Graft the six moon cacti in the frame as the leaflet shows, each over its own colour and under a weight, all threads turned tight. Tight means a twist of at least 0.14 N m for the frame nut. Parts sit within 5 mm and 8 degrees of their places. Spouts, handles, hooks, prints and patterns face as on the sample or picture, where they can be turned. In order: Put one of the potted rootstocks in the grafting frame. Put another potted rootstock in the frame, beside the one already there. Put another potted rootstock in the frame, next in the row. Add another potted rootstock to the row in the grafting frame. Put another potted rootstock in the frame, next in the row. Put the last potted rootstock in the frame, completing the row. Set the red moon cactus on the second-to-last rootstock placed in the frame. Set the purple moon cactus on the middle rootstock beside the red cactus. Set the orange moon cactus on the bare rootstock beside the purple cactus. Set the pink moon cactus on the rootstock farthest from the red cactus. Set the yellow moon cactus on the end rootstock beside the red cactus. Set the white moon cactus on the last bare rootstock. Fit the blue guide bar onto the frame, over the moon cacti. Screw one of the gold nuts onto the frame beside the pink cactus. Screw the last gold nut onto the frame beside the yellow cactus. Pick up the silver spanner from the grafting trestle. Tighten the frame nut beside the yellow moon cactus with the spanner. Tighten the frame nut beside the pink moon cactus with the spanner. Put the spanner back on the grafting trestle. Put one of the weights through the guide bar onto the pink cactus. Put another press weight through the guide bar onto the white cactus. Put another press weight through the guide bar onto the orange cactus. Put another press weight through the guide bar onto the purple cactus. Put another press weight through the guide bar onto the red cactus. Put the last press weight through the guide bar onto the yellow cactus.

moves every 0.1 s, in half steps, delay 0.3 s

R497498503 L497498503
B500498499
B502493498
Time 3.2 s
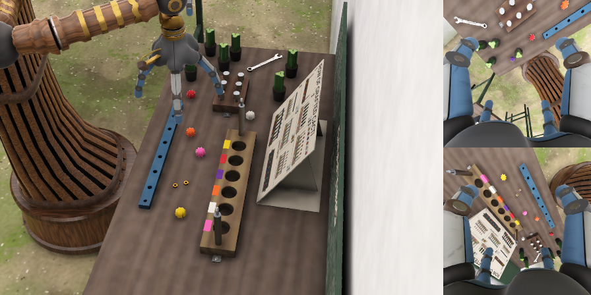C545 R465737542500600500497500600195t500390679i609500679m500609679r391500679e364679517 L467740677500600500504500400196t500610679i610500679m500390679r390500679e446685778

B503487497
B505480495
B506474492
B507468490
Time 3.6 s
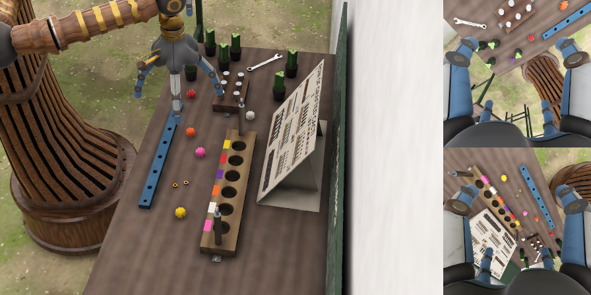C545 R465736539500600500497500600195t500390679i609500679m500609679r391500679e364679514 L468739674500600500503500400196t500610679i610500679m500390679r390500679e448685774

B508463489
B509458488
B510454487
B511451486
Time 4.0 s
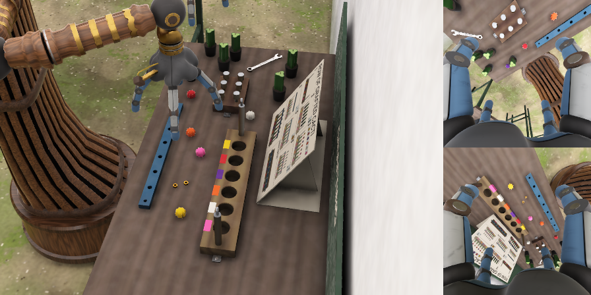C545 R465737524500600500499500600195t500390679i609500679m500609679r391500679e363679504 L471740659500600500501500400196t500610679i610500679m500390679r390500679e452685762

B512448485
B512446484
B512444484
B512444483
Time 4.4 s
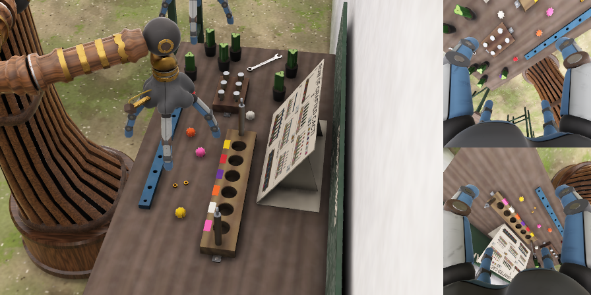C545 R463737498500600500504500600195t500390679i609500679m500609679r391500679e361679482 L475740632500600500497500400196t500610679i610500679m500390679r390500679e460685737

B512444483
B512446484
B511448485
B511450486
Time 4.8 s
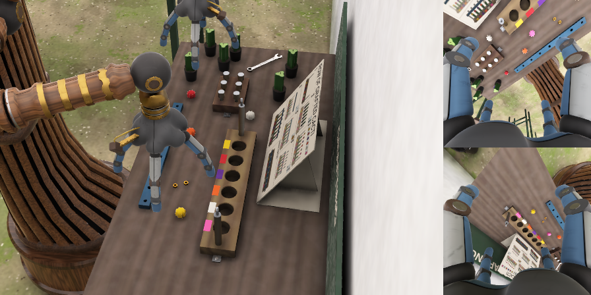C545 R459737466500600500509500600195t500390679i609500679m500609679r391500679e357679456 L478740599500600500491500400196t500610679i610500679m500390679r390500679e468685706

B510453487
B510458487
B509462488
B507467490
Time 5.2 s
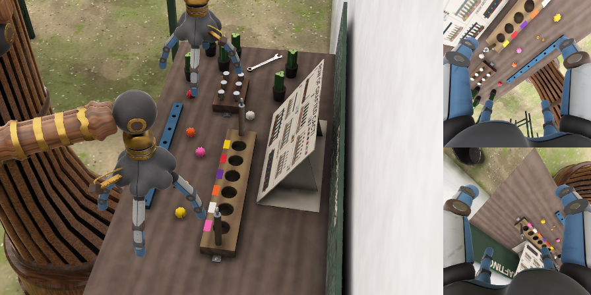C545 R454737434500600500514500599195t500390679i609500679m500609679r391500679e350679426 L479740567500600500487500401196t500610679i610500679m500390679r390500679e476685670

B506473493
B505480494
B503486496
B502492498
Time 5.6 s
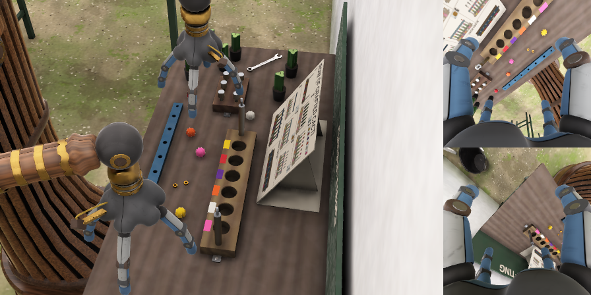C545 R450737415500600501517500599195t500390679i609500679m500609679r391500679e346679411 L479740547500600501483500401196t500610679i610500679m500390679r390500679e479685651

hold
hold
hold
hold
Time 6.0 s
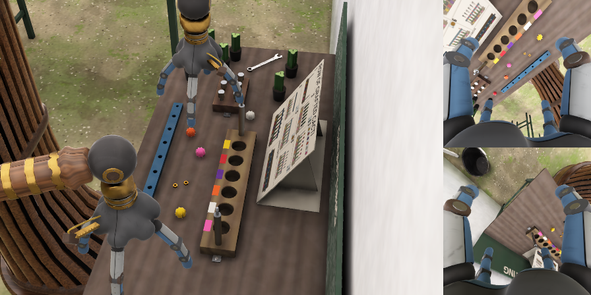C545 R449737411500600500517500598195t500390679i609500679m500609679r391500679e345679407 L479739542500600500483500402196t500610679i610500679m500390679r390500679e480685646

hold
L496496513t500498500i498500500m500502500r502500500e499480507
L494496533t500492500i492500500m500508500r508500500e495460531
L492504558t500488500i488500500m500512500r512500500
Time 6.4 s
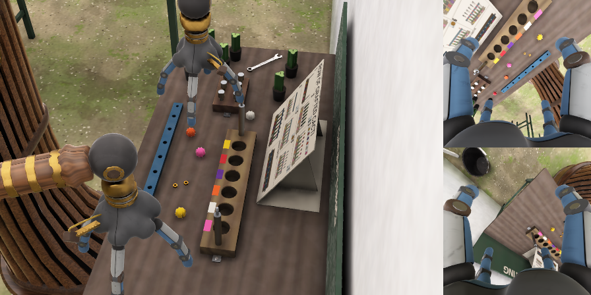C545 R449737411500600500517500598195t500390679i609500679m500609679r391500679e345679407 L479740542500600500483500402196t500610679i610500679m500390679r390500679e480685645

L491518577500502500500t500489500i489500500m500511500r511500500
L491528585t500492500i489500500m500511500r511500500
L490534587499502501500t500495500i489500500m500511500r511500500
L491534585500502500500t500495500i489500500m500511500r511500500
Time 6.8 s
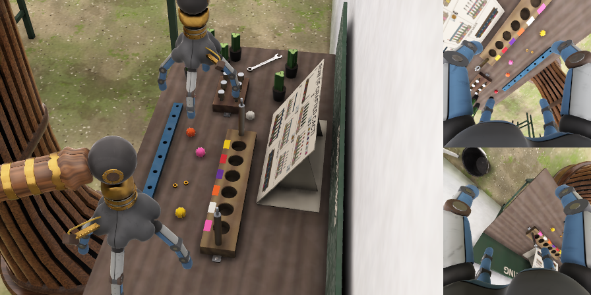C545 R449737411500600500517500598195t500390679i609500679m500609679r391500679e345679407 L478740550500600500483500402180t500600679i600500679m500400679r400500679e479680653

L489532584501502501500t500494500i489500500m500511500r511500500
L488532585501502501500t500493500i489500500m500511500r511500500
L488534585t500492500i489500500m500511500r511500500
L490534587500502500500t500491500i488500500m500511500r511500500
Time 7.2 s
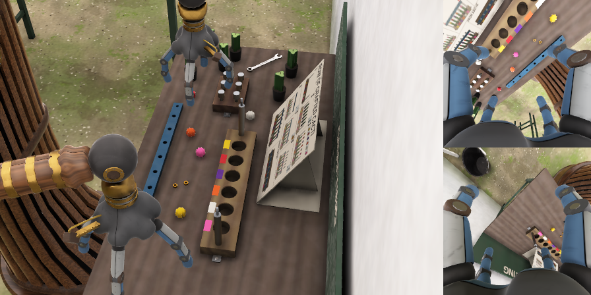C545 R449737411500600500517500598195t500390679i609500679m500609679r391500679e345679407 L476749571500600500481500402156t500590679i585500679m500415679r415500679e473686676

L490534587t500491500i488500500m500512500r512500500e459532575
L490534587501502501500t500491500i488500500m500512500r512500500
L488534585501502501500t500491500i488500500m500512500r512500500
L491534585t500491500i488500500m500512500r512500500
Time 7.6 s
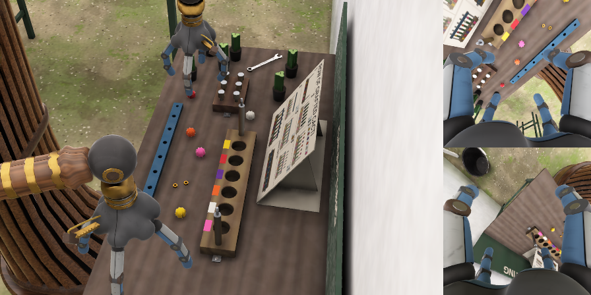C545 R449737411500600500517500598195t500390679i609500679m500609679r391500679e345679407 L474757590500600500479500402131t500580679i571500679m500429679r429500679e465691694

L490534587500502500500t500489500i488500500m500512500r512500500
L488534585t500488500i488500500m500512500r512500500
L488534585501502499500t500488500i487500500m500513500r513500500
L490534587501502499500t500487500i487500500m500513500r513500500
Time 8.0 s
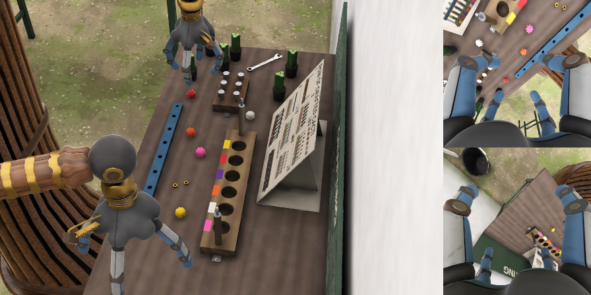C545 R449737411500600500517500598195t500390679i609500679m500609679r391500679e345679407 L472763606500600500478500402109t500569679i558500679m500441679r441500679e456695707

L490534587501502501500t500487500i488500500m500513500r513500500e428518561
L490534587501502501500t500487500i494500500m500506500r506500500e428520553
L491534585t500487500i495500500m500505500r505500500
L491534585500502500500t500496499i493500498m500507498r507500498
